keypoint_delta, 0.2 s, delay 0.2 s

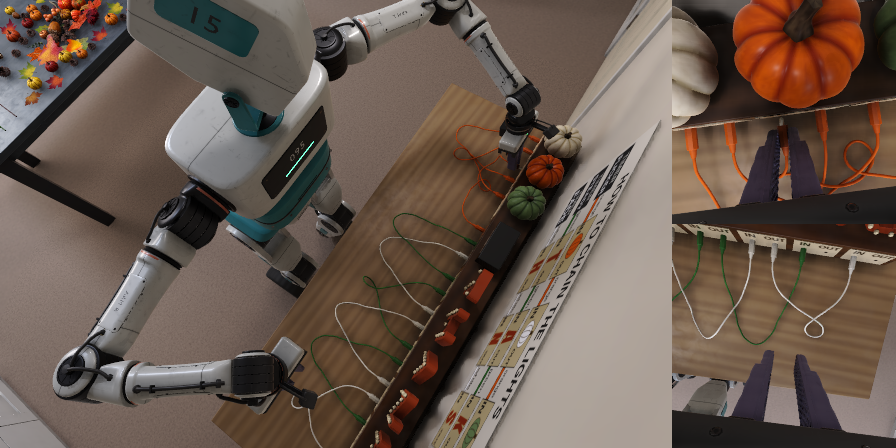R -172 892 -31, 5 100 -3, -57 0 -82, 26. L 432 1085 548, 21 96 -15, -57 0 -82, 12. Base. Camera 1123, -8 94 32, 100 9 0

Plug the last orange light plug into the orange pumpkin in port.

L508500494507500510494500491 B500500500
